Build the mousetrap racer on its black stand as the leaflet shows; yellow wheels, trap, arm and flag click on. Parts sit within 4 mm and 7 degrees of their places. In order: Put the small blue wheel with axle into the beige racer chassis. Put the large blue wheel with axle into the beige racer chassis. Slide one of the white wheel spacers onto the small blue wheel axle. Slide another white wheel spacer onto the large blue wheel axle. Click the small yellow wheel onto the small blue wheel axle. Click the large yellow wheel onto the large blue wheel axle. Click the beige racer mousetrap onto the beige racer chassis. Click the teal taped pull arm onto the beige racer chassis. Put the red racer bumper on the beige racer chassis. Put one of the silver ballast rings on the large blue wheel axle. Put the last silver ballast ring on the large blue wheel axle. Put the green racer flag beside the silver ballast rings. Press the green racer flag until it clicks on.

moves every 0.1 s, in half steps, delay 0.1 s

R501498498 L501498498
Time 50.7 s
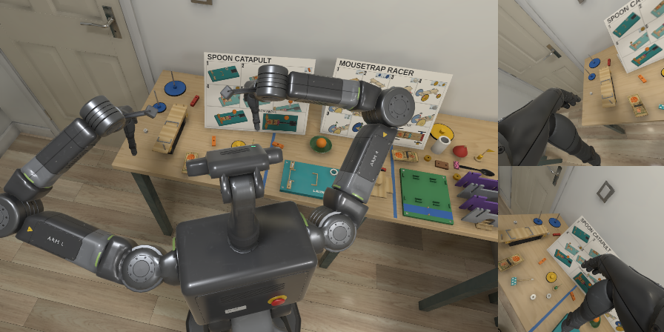C556 R506673411500600500478500597096t515488623i521606624m504606625r487607622l472604602e589644387 L420683395500600500522500403096t515512623i521394624m504394625r487393622l472396602e370668325

Rm500498500
Ri498500500m500481499r500489501l500498501
R503498497i496500500m500456485r500458494l502476507
Ri495500500m502444462r502436467l506446496
Ri496500500m502457456r503447447l507438468
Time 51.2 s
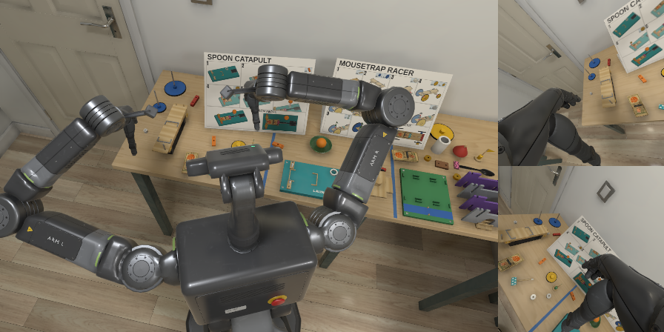C556 R506673411500600500478500597087t515488623i518605624m504574619r487580621l473591608e589644388 L420683395500600500522500403096t515512623i521394624m504394625r487393622l472396602e370668325

Rm502480467r502475452l504460454
Rm501495486
Rm500498493l501500485
Ri500497501m500500495r500500498l501500494
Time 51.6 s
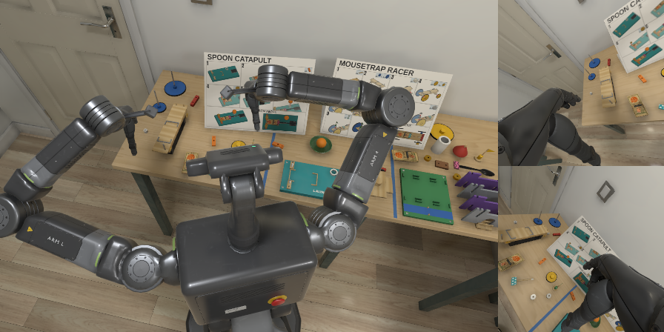C556 R506673411500600500478500597072t515488623i515605624m506543579r490540568l478539564e589644387 L420683395500600500522500403096t515512623i521394624m504394625r487393622l472396602e370668325

R496508505502500501500t500506501i500489501l501500496
R488522514503502503500t500511501i500484501
R476544529503504505500t500512501i500486500
R464560540505504507500t500513500i500488500
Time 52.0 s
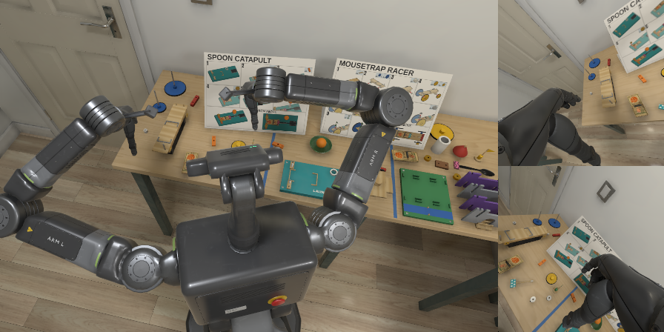C556 R505676413499600501478499598057t515496624i515592625m506543574r490540567l479539560e589644388 L420683395500600500522500403096t515512623i521394624m504394625r487393622l472396602e370668325

R457572548506504508500t500513500i500487500
R453578552509506508500t500513500i500487500
R454580555509506511500t500513500i500488500e466536531
R453580552509506511500t500511500i500488500e463534529
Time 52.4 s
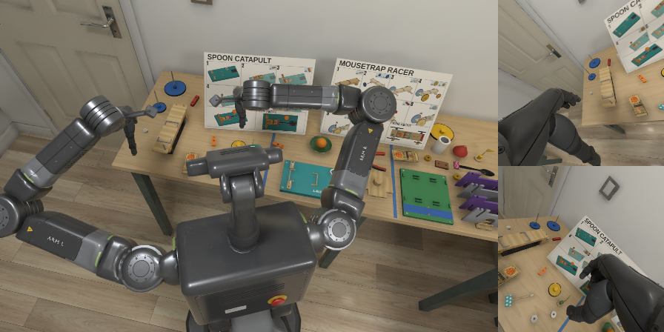C556 R496691423494600505482494598034t515511624i515577625m506543574r490540567l479539560e583651394 L420683395500600500522500403096t515512623i521394624m504394625r487393622l472396602e370668325

R455578551508506509500t500510500i500489500
R453580552508506509500t500509500i500489500
R452578554509506508500t500509500i500489500
R452580554511506509500t500510500i500496500
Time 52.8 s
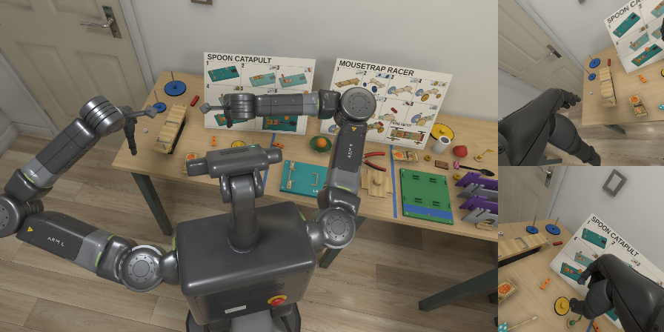C556 R486707434489599510486488598016t515523624i516564625m506543574r490540567l479539560e575658400 L420683395500600500522500403096t515512623i521394624m504394625r487393622l472396602e370668325

R452580554511508509500t500511500i500495500e451552524
R455580554509508511500t500501500r500500499e449550520
R455580554508508509500t501513495i503482494m500500499r500501498l500500499e446552517
R455582554508506509500t500502500i500499500m500500501r500501500l501500500e446558515
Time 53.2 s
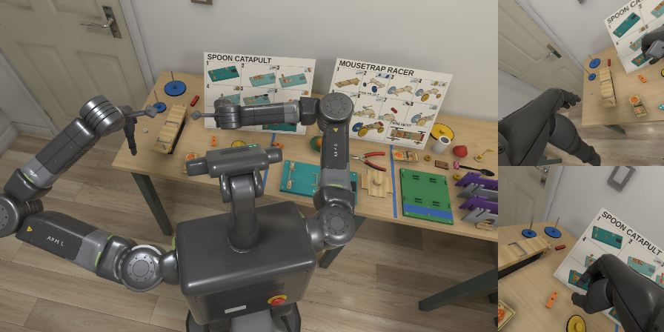C556 R475723445484597517492482598004t515531624i516557626m506543574r490540566l479539560e565668405 L420683395500600500522500403096t515512623i521394624m504394625r487393622l472396602e370668325

R455578554511506509500t500509498i501493498m501500500r500501500e444560510
R456574552511506509500t503524490i504480489m500500498r500500498l500500498e442558506
R467564545508506506500t499498501i499505501m500501500r500499500l499500500
R482554537505504504500t500497502m500500501l500500501
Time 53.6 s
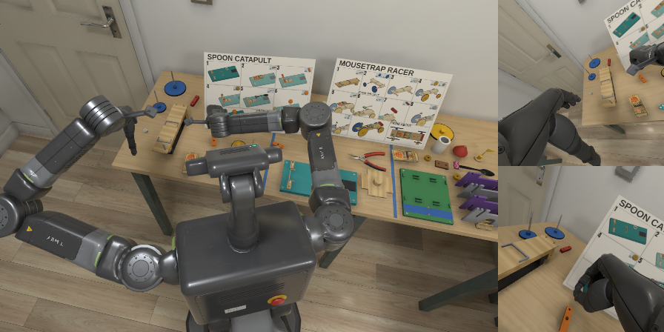C556 R466739456479595523497476597000t515540622i517549623m506543573r490541565l479539559e554680407 L420683395500600500522500403096t515512623i521394624m504394625r487393622l472396602e370668325

R495542530t500496502i499508502l500500501
R503534524t500498501
R506522518502502501500
hold
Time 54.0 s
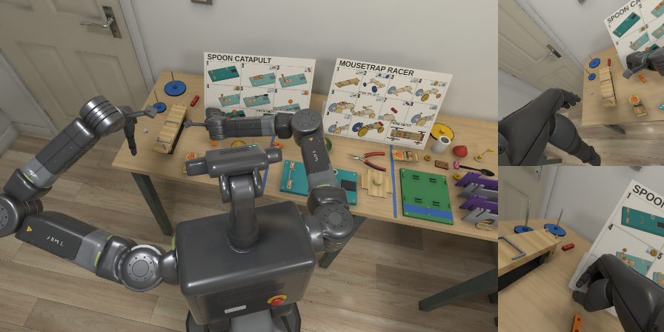C556 R464748462479595524498475597000t515536624i516557625m507543575r490540566l478539559e550687407 L420683395500600500522500403096t515512623i521394624m504394625r487393622l472396602e370668325

hold
R501496498
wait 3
R504496498
hold
R504494498
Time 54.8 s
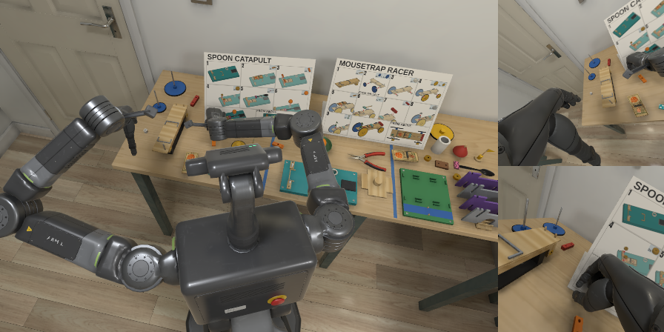C556 R464749463479595525499475597000t515536624i516558625m507543575r490540566l478539559e549688407 L420683395500600500522500403096t515512623i521394624m504394625r487393622l472396602e370668325

hold
hold
hold
hold
R503498503
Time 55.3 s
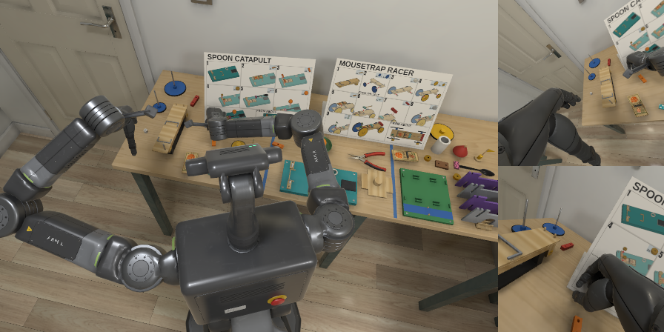C556 R465748463479595525499474597000t515536624i516558625m507543575r490540566l478539559e550688407 L420683395500600500522500403096t515512623i521394624m504394625r487393622l472396602e370668325

R504498508
R504498511
R504498511
R504498511
